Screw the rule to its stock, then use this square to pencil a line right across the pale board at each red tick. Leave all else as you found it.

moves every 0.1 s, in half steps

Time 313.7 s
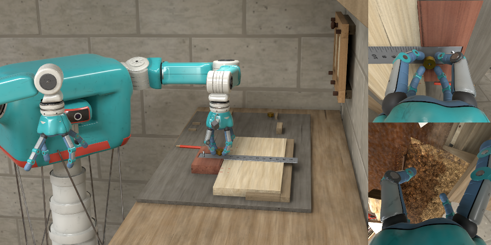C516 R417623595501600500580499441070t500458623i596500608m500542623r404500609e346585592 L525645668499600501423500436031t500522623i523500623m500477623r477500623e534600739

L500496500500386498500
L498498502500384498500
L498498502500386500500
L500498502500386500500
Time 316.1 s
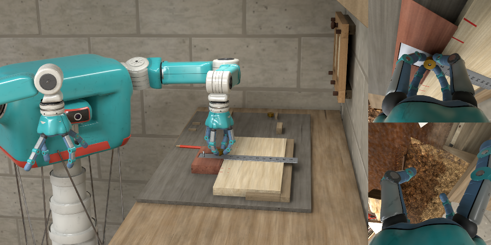C516 R417623595501600500580499441070t500458623i596500608m500542623r404500609e346585592 L525645668500600501554499584022t500518623i518500624m500482623r482500623e534598739

L500496502500534500500t500496498i493500497m500507497r506500497
L500498502500566500500t500487492i479500487m500521487r520500488
L500498502500596500500t500480487i469500478m500531478r529500480
L500496502500610500500t500482489i472500481m500528481r526500483
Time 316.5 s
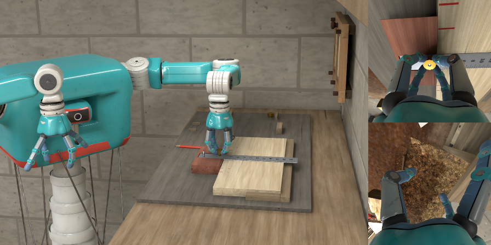C516 R417623595501600500580500441070t500458623i596500608m500542623r404500609e346585592 L525646668500600501590500543018t500515622i516500622m500484622r484500622e534599739

L500496502498614500500t500482489i472500481m500528481r527500482
L498496502498614500500t500481488i471500480m500529480r528500481
L498496502500616500500i471500479m500529479
L498496500500614500500t500483490i474500483m500527483r525500484e500494498
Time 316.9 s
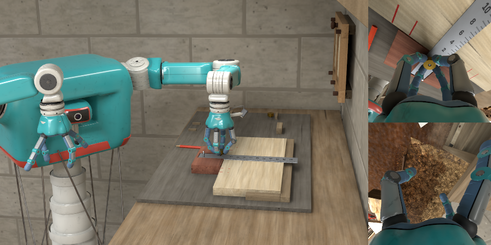C516 R417623595501600500580500441070t500458623i596500608m500542623r404500609e346585592 L525646668500600501591501459018t500515622i515500622m500484622r484500622e534599739

L498496500500614500500t500485491i476500485m500524485r523500486
L498494502498614500500
L498496502498616500500
L498496502500616500500
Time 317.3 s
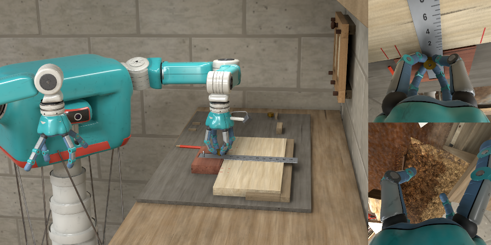C516 R417623595501600500580500441070t500458623i596500608m500542623r404500609e346585592 L525646668500600500529500404018t500516622i515500622m500484622r484500622e534599739

L498496502500614500500
L498496500500614500500
L498496502498614500500
L500496502498616500500
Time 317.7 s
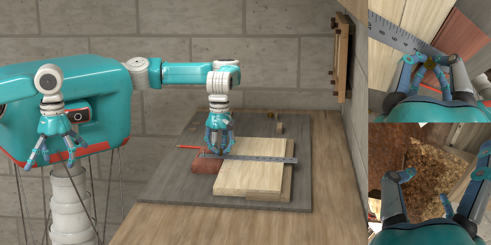C516 R417623595501600500580500441070t500458623i596500608m500542623r404500609e346585592 L525646668500600500447500415018t500516622i515500622m500484622r484500622e534599739

L500496502500614500500
L500496502500614500500
L500496502500616500500
L500496502500614500500
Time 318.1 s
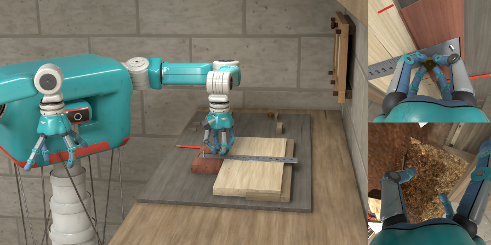C516 R417623595501600500580499441070t500458623i596500608m500542623r404500609e346585592 L525646668500600501401500485018t500516622i515500622m500484622r484500622e534600739

L500496502500614500500t500483490i474500483m500526483r525500484
L500496502498614500500t500481489i472500481m500528481r527500482
L500496502498614500500t500479487i469500477m500530478r530500479
L500496502500614500500t500477485i467500474m500533475r532500476e500492500
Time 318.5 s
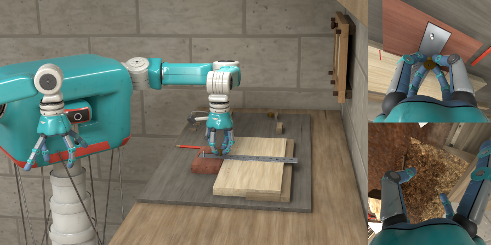C516 R417623595501600500580499441070t500458623i596500608m500542623r404500609e346585592 L525646669500600500423500564018t500516622i515500622m500484622r484500622e534600739

L500496500500616500500
L500494500500616500500
L500494500498606500500r531500477
L500494500498566500500
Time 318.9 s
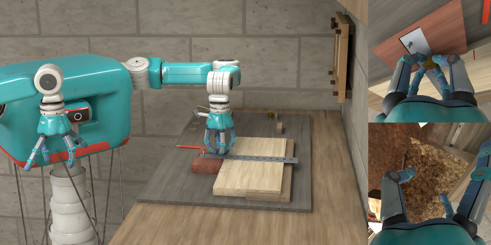C516 R417623595501600500580500441070t500458623i596500608m500542623r404500609e346585592 L525646668499600500491499600018t500516622i515500622m500484622r484500622e534600739

L498494502500524498500
hold
L500494500500500500500
hold
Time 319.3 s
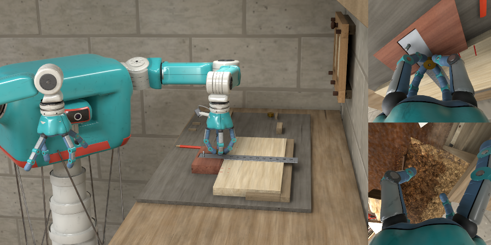C516 R417623595501600500580500441070t500458623i596500608m500542623r404500609e346585592 L525646668500600501496499600018t500516622i515500622m500484622r484500622e534600739

hold
L498494502500498500500t500483490i474500483m500526483r525500484
L498494502500494500500t500494497i490500496m500510496r509500496
L500496502500486500500t500501500i501500500m500499500r499500500
